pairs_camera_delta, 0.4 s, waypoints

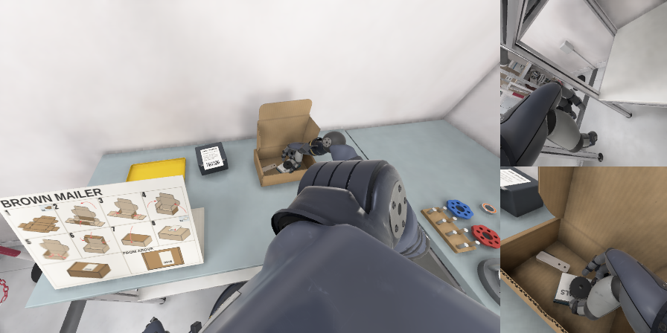R 164 -13 756, -26 70 66, -46 -69 55, 31, tips 15 15 124, 15 78 126, 7 44 73, -10 41 63, -22 40 57. L -322 591 626, -24 63 74, 76 60 -26, 27, tips 15 -17 125, 15 -75 125, 6 -43 75, -10 -41 66, -22 -39 60. Base. Head -50 51. Camera 1465, 0 -63 -77

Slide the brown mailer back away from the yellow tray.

R: position x=+1 y=-20 z=-31 thumb thumb_x=+0 thumb_y=+0 thumb_z=+0 index index_x=+0 index_y=+0 index_z=+0 middle middle_x=+0 middle_y=+0 middle_z=+1 ring ring_x=+0 ring_y=+0 ring_z=+2 little little_x=+1 little_y=+0 little_z=+2 | L: position x=+0 y=+0 z=+0 grip=-1 thumb thumb_x=-1 thumb_y=+0 thumb_z=-1 index index_x=+0 index_y=+0 index_z=+0 middle middle_x=+0 middle_y=+0 middle_z=+0 ring ring_x=+0 ring_y=+0 ring_z=+0 little little_x=+0 little_y=+0 little_z=+0 | base forward=+0 left=+0 turn_left=+0.0
